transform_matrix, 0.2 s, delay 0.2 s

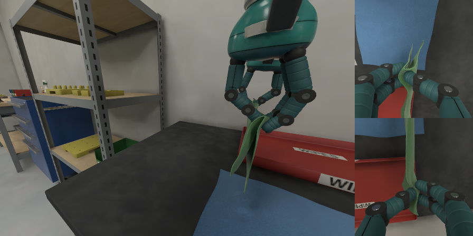R 556 -182 187, 16 4 -99, 43 90 11, 0, tips 0 -3 144, 12 10 147, -12 10 144. L 396 -96 184, 7 -4 -100, 41 91 -1, 0, tips 0 -7 139, 12 -20 146, -12 -18 146. Base. Head 5 15. Camera 202 8 234, 96 8 -26, 9 -100 0
right matrix: -0.888 0.430 0.162 0.556 0.441 0.897 0.039 -0.182 -0.128 0.106 -0.986 0.187; gripper: 0.000; thumb: 0.000 -0.003 0.144; index: 0.012 0.010 0.147; middle: -0.012 0.010 0.144
left matrix: -0.909 0.410 0.073 0.396 0.408 0.912 -0.039 -0.096 -0.082 -0.006 -0.997 0.184; gripper: 0.000; thumb: 0.000 -0.007 0.139; index: 0.012 -0.020 0.146; middle: -0.012 -0.018 0.146
base: 0.000 0.000 0.000
head: 0.088 0.262

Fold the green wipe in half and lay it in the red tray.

right matrix: -0.888 0.430 0.163 0.556 0.441 0.897 0.039 -0.181 -0.129 0.106 -0.986 0.187; thumb: 0.000 0.017 0.132; index: 0.012 -0.012 0.138; middle: -0.012 -0.001 0.140
left matrix: -0.909 0.410 0.074 0.395 0.408 0.912 -0.039 -0.096 -0.083 -0.006 -0.996 0.184; thumb: 0.000 -0.016 0.134; index: 0.012 -0.005 0.140; middle: -0.012 -0.003 0.140
base: 0.005 -0.052 0.003
